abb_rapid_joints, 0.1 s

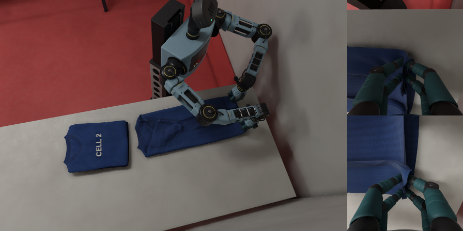R joints 84 17 -93 66 86 -88 0, 549 -92 43, -5 -6 -100, 65 75 -8, 0, tips 18 -10 131, 19 6 131, -19 6 132, -19 -9 131. L joints 84 26 -95 105 -94 81 128, 402 27 43, -5 -6 -100, 65 75 -8, 0, tips 18 3 130, 19 -8 132, -19 -10 132, -19 6 132. Torso joints 644. Base. Camera 417 -768 1362, -18 33 -93, 82 58 5
T_ROB_R: MoveAbsJ [83.6,17.0,-92.6,65.9,86.0,-87.9,0.2], vmax, fine, tool0;
T_ROB_R: g_MoveTo 0.0;
T_ROB_R: Set_thumb [18.3,-10.4,130.6];
T_ROB_R: Set_index [18.6,5.8,131.2];
T_ROB_R: Set_middle [-18.6,6.5,131.8];
T_ROB_R: Set_ring [-18.6,-9.4,131.1];
T_ROB_L: MoveAbsJ [83.7,26.3,-95.4,104.9,-94.0,80.6,127.9], vmax, fine, tool0;
T_ROB_L: g_MoveTo 0.0;
T_ROB_L: Set_thumb [18.1,2.6,130.5];
T_ROB_L: Set_index [18.6,-8.4,131.5];
T_ROB_L: Set_middle [-18.6,-9.6,132.2];
T_ROB_L: Set_ring [-18.6,6.5,132.4];
Set_torso [644.1];
Set_base [0.0,0.0,0.0];

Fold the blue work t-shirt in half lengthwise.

T_ROB_R: MoveAbsJ [85.2,21.1,-91.0,71.8,86.6,-88.7,1.9], vmax, fine, tool0;
T_ROB_R: Set_thumb [18.4,13.5,116.5];
T_ROB_R: Set_index [18.6,-28.7,104.5];
T_ROB_R: Set_middle [-18.6,-30.9,104.0];
T_ROB_R: Set_ring [-18.6,27.2,105.4];
T_ROB_L: MoveAbsJ [86.2,24.8,-94.2,106.3,-92.9,83.5,130.8], vmax, fine, tool0;
T_ROB_L: Set_thumb [18.4,-21.5,114.5];
T_ROB_L: Set_index [18.6,29.2,104.4];
T_ROB_L: Set_middle [-18.6,29.7,104.5];
T_ROB_L: Set_ring [-18.6,-32.6,103.4];
